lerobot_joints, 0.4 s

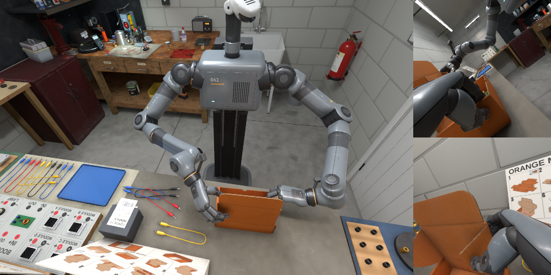R joints 29 44 -46 114 36 -35 85, 582 12 166, 0 82 -57, 100 0 0, 43, tips 17 18 123, 26 78 124, 6 76 124, -15 74 121. L joints 19 61 -26 93 130 -73 -86, 475 204 63, -3 -50 -87, 5 87 -50, 4, tips 17 -37 121, 24 -58 125, 6 -58 125, -14 -60 121. Torso joints 721. Base. Camera 907 23 831, -70 -13 -70, -14 99 -4
{"right_j1.pos": 28.7, "right_j2.pos": 44.2, "right_j3.pos": -45.6, "right_j4.pos": 113.5, "right_j5.pos": 35.9, "right_j6.pos": -35.3, "right_j7.pos": 84.7, "right_grip.pos": 44, "right_thumb_x.pos": 16.9, "right_thumb_y.pos": 17.9, "right_thumb_z.pos": 122.9, "right_index_x.pos": 26.4, "right_index_y.pos": 78.3, "right_index_z.pos": 124.0, "right_middle_x.pos": 5.6, "right_middle_y.pos": 75.5, "right_middle_z.pos": 124.2, "right_ring_x.pos": -15.0, "right_ring_y.pos": 73.6, "right_ring_z.pos": 120.9, "left_j1.pos": 18.9, "left_j2.pos": 60.5, "left_j3.pos": -26.2, "left_j4.pos": 93.2, "left_j5.pos": 129.5, "left_j6.pos": -72.6, "left_j7.pos": -86.5, "left_grip.pos": 4, "left_thumb_x.pos": 17.1, "left_thumb_y.pos": -37.4, "left_thumb_z.pos": 121.5, "left_index_x.pos": 24.5, "left_index_y.pos": -58.0, "left_index_z.pos": 125.2, "left_middle_x.pos": 5.6, "left_middle_y.pos": -57.5, "left_middle_z.pos": 124.7, "left_ring_x.pos": -13.7, "left_ring_y.pos": -59.5, "left_ring_z.pos": 120.6, "t1.pos": 721.1, "forward.pos": 0.0, "left.pos": 0.0, "turn_left.pos": 0.0}

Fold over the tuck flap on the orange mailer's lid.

{"right_j1.pos": 27.8, "right_j2.pos": 46.7, "right_j3.pos": -44.9, "right_j4.pos": 114.6, "right_j5.pos": 38.1, "right_j6.pos": -34.3, "right_j7.pos": 83.7, "right_grip.pos": 57, "right_thumb_x.pos": 16.9, "right_thumb_y.pos": 11.4, "right_thumb_z.pos": 123.4, "right_index_x.pos": 26.8, "right_index_y.pos": 80.4, "right_index_z.pos": 124.2, "right_middle_x.pos": 5.6, "right_middle_y.pos": 81.0, "right_middle_z.pos": 124.4, "right_ring_x.pos": -15.6, "right_ring_y.pos": 80.9, "right_ring_z.pos": 120.9, "left_j1.pos": 18.9, "left_j2.pos": 59.7, "left_j3.pos": -26.6, "left_j4.pos": 92.1, "left_j5.pos": 129.4, "left_j6.pos": -73.1, "left_j7.pos": -87.1, "left_grip.pos": 0, "left_thumb_x.pos": 20.3, "left_thumb_y.pos": -65.2, "left_thumb_z.pos": 108.5, "left_index_x.pos": 22.4, "left_index_y.pos": -33.6, "left_index_z.pos": 113.2, "left_middle_x.pos": 5.6, "left_middle_y.pos": -44.5, "left_middle_z.pos": 118.3, "left_ring_x.pos": -13.7, "left_ring_y.pos": -56.6, "left_ring_z.pos": 119.6, "t1.pos": 720.7, "forward.pos": 0.0, "left.pos": 0.0, "turn_left.pos": 0.0}
